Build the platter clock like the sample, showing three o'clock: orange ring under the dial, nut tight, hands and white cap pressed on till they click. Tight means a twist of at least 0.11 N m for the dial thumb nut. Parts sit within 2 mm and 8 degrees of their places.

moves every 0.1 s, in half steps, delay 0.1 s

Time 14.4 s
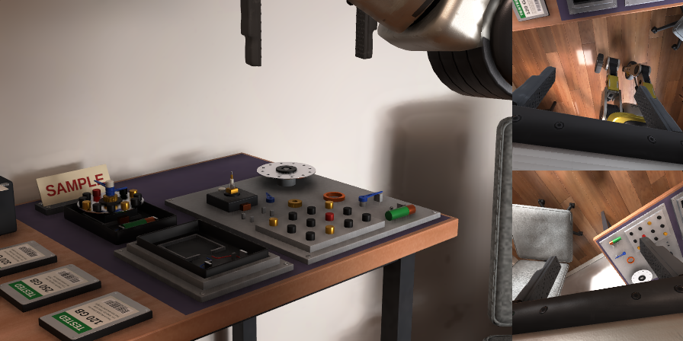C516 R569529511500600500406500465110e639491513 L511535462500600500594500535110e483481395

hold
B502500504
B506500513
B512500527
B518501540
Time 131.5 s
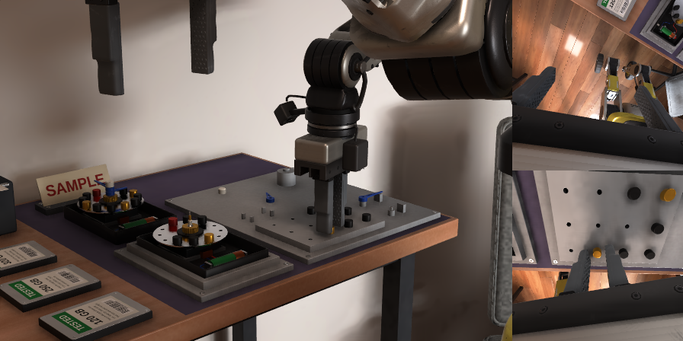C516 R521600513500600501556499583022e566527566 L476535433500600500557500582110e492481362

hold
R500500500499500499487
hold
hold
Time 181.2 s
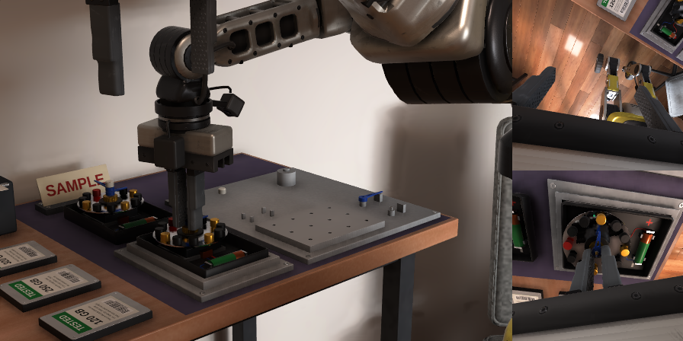C516 R475594500500600500588500452012e535527539 L476535433500600500557500582110e492482362

R500496500
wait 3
R500500500
R500502500
R501504499
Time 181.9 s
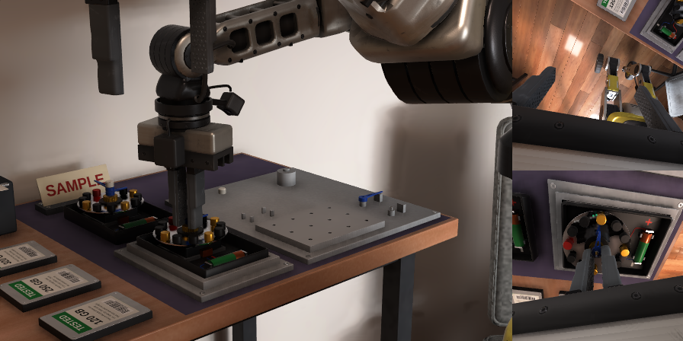C516 R475593500500600500588500452012e535526539 L476535433500600500557500582110e492482362

R501502499500500500510
R500502500500500500507
hold
hold
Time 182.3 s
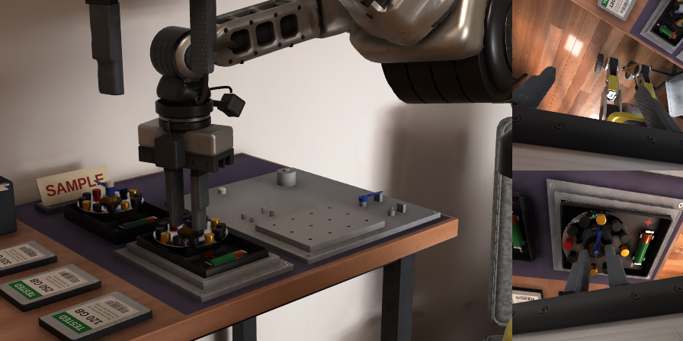C516 R475594500500600500588500452019e535527539 L476535433500600500557500582110e492482362

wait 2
R500492500
R504480502
R522462516500502500500
R543452534500504500504
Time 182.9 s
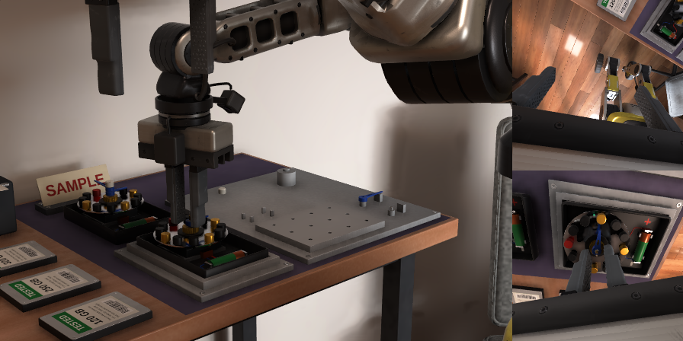C516 R475592500500600500588500452019e535526540 L476535433500600500557500582110e492482362

R563458551500504500500
R579474559499506499500e566476572
R585486563499506499500e575478570
R587496565500506500500e581490565
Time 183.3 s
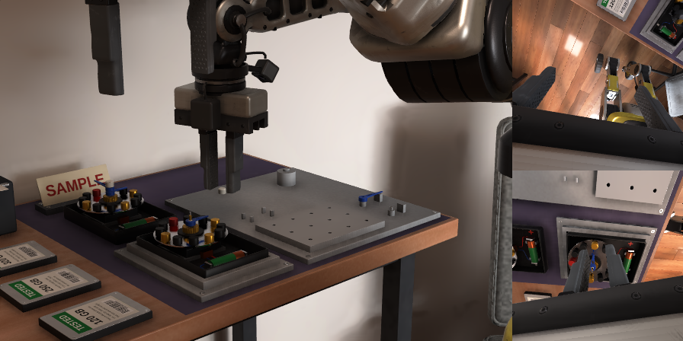C516 R490583512500600500586500449023e550518557 L476535433500600500557500582110e491481362

R587502565500506500500e586498558
R584502565500506500500
R584508565
R584514565500504497500
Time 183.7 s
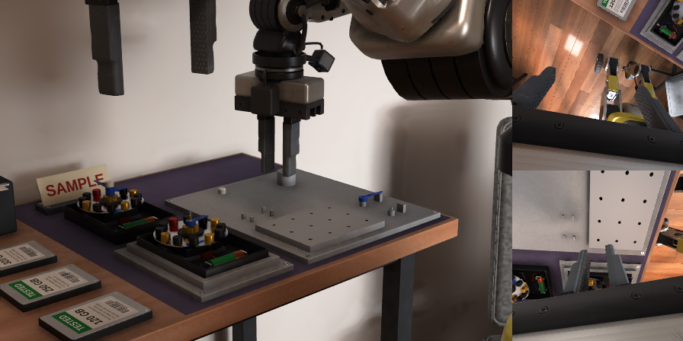C516 R507583524499600500584501445023e565518566 L476535433500600500557500582110e492481362

R582518563500506497500
R581522562500506500500
R577530557500506500500
R570536553
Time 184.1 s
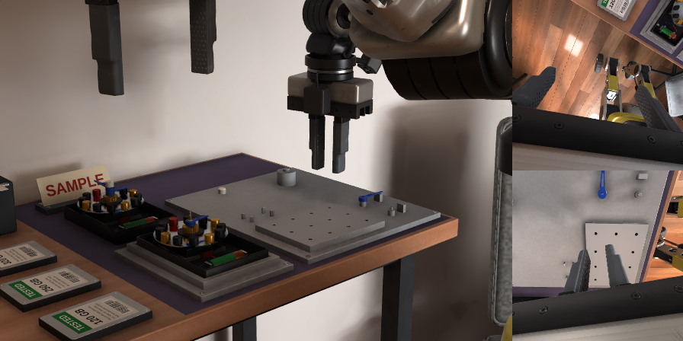C516 R527587540499600500581501442023e592521573 L476535433500600500557500582110e492481362

R549538537500504497500
R530536522
R512526511
R503514503
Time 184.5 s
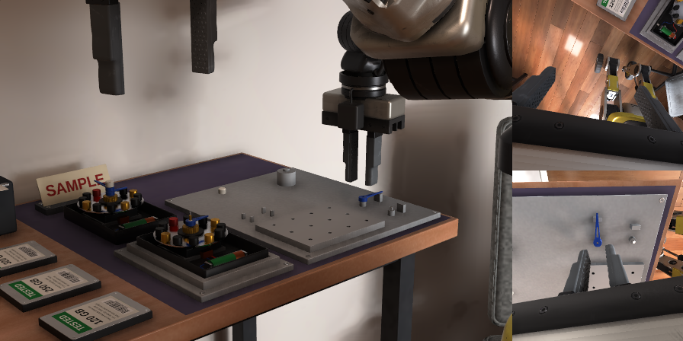C516 R536594546500600500580500440023e600524574 L476535433500600500557500582110e492481362

R499508501
Re496492501
R500502500
R499500499
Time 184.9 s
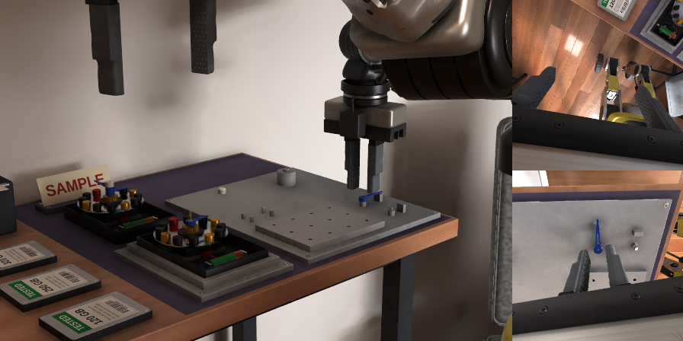C516 R536597547501600500580500440023e600523574 L476535433500600500557500582110e492482362

hold
hold
R500506500
R501514499
R501516499
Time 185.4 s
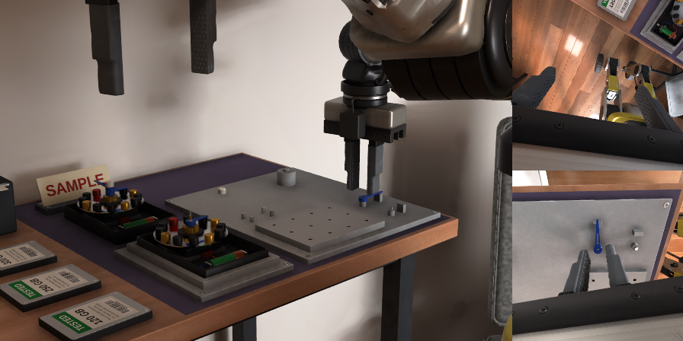C516 R536597547500600500580500440023e600523574 L476535433500600500557500582110e492481362

R500514500
R500510500
R500506500
hold
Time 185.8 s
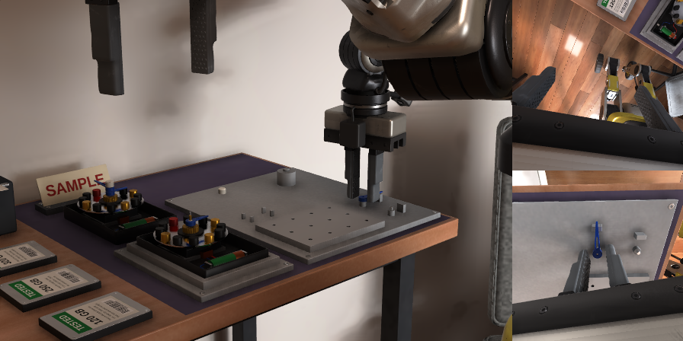C516 R536600547501600500580500440023e599525574 L476535433500600500557500582110e492481362

hold
R500500500500500500477
hold
hold
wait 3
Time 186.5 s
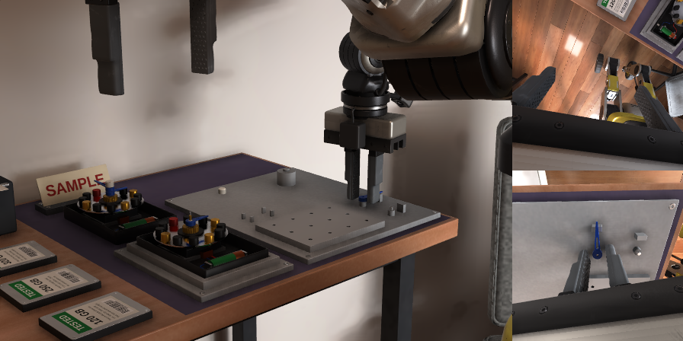C516 R536601547500600500580500440012e599525574 L476535433500600500557500582110e492481362

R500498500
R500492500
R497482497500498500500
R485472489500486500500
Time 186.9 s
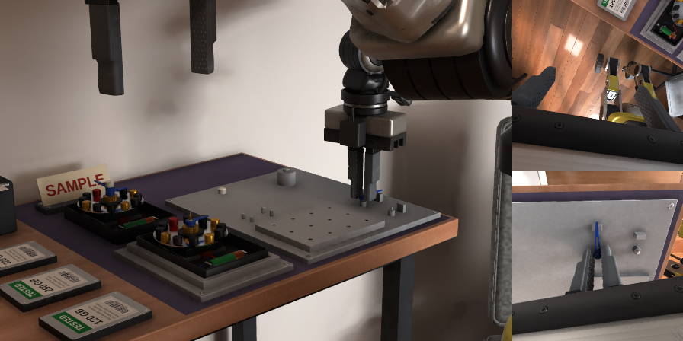C516 R536599546500600500580500440012e600524574 L476535433500600500557500582110e492482362

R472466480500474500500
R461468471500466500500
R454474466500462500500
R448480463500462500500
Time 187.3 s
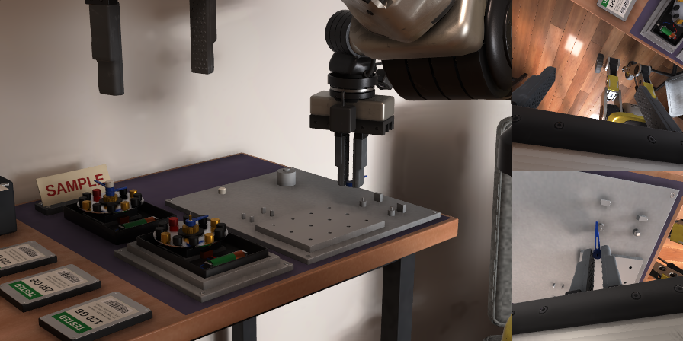C516 R530593541500600500591500458012e594522574 L476535433500600500557500582110e492481362

R448484463499462501500
R447486461500462503500
R449488460501462501500
R449488460500462500500e433488479
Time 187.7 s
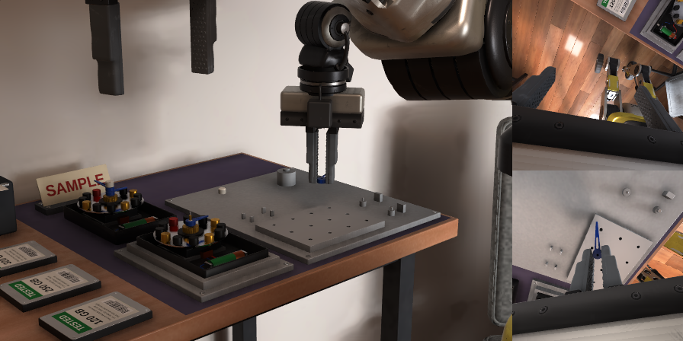C516 R518589533500600500599500485012e580521572 L476535433500600500557500582110e492481362

R447488461500462500500
R447490461499462501500
R447492461499462501500
R447492461500462500500
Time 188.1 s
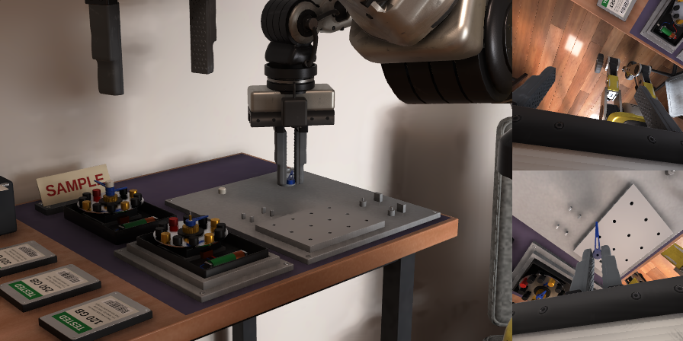C516 R507587525500600500599500514012e566520567 L476535433500600500557500582110e492482362

R447492461500462500500
R447494461500464500500
R447494461499464501500
R446496460499462501500
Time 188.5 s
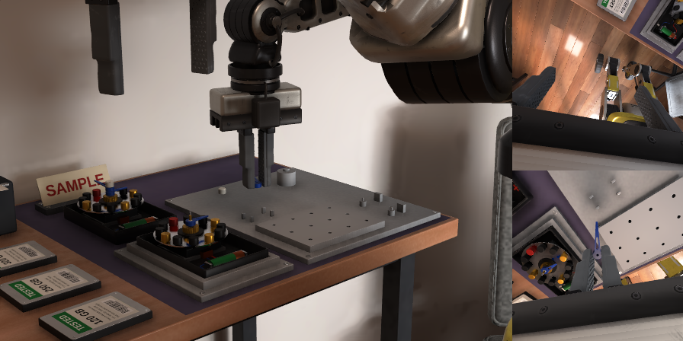C516 R495586516500600500591500541012e554520560 L476535433500600500557500582110e492482362

R446496460501462501500
R449498460501462501500
R450500461500464500500
R455502467500468500500
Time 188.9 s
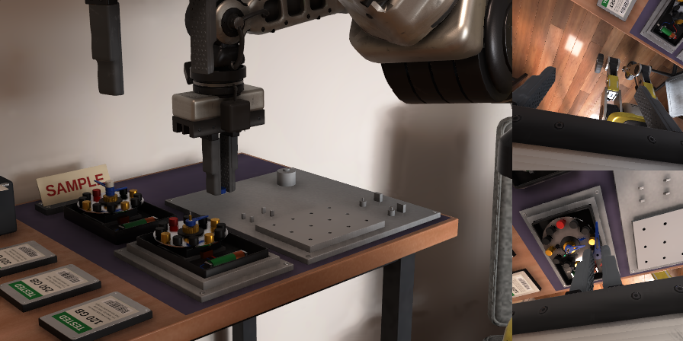C516 R484585507500600500576500565012e543521550 L476535433500600500557500582110e492482362

R462504472500472503500
R472506480499478501500
R480508486500484500500
R491510492
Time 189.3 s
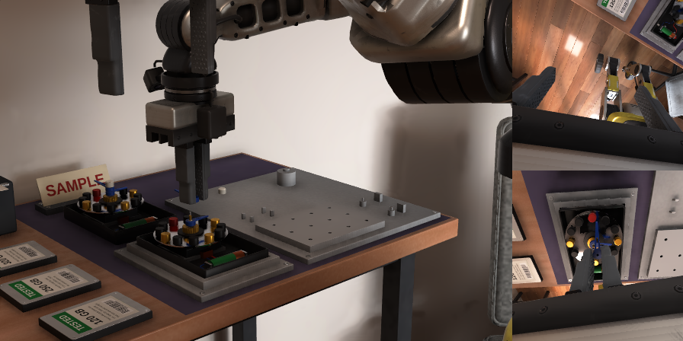C516 R477586502500600500562500578012e537522542 L476535433500600500557500582110e492482362

R497510497
R500508500
R501506501500500500500
hold
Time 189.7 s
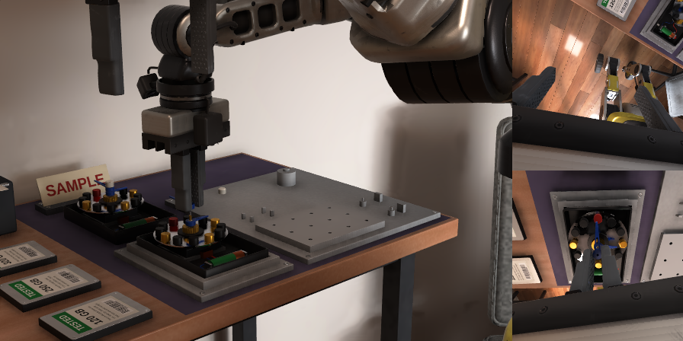C516 R476588501500600500560500580012e536523541 L476535433500600500557500582110e492482362

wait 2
R499502501
R499506501
R500510500
R500510500
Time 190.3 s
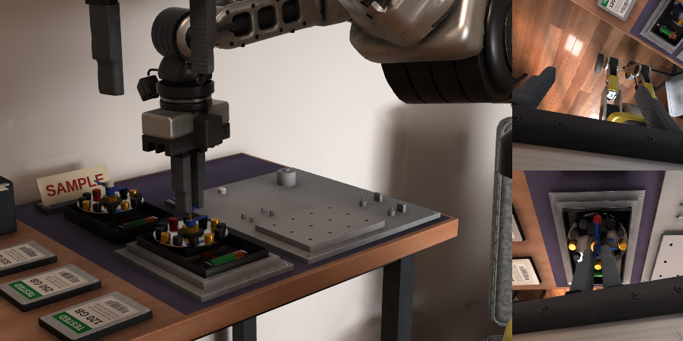C516 R476589502500600500560500580012e536524541 L476535433500600500557500582110e492482362

R500510500
R500510500
R500510500
hold
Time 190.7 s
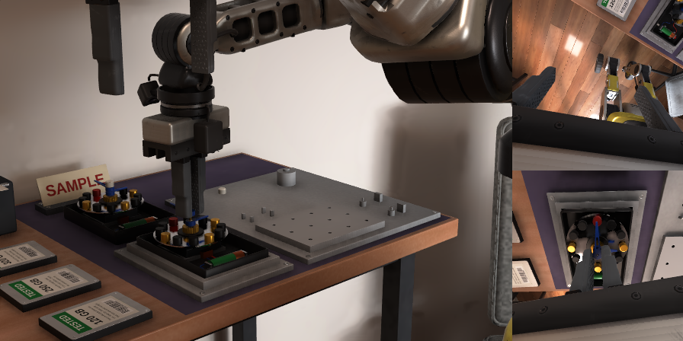C516 R476590502500600500560500580012e536524541 L477535433500600500557500582110e492482362

hold
R500506500
R500502500
R501506499
R500510500
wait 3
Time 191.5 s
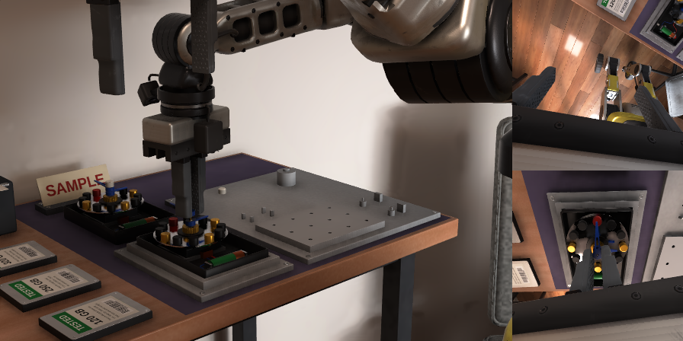C516 R476590502500600500560500580012e536525540 L477535433500600500557500582110e492482362

R501506499
R500504497
hold
R503504497
hold
R501500501500502500500
R500500503
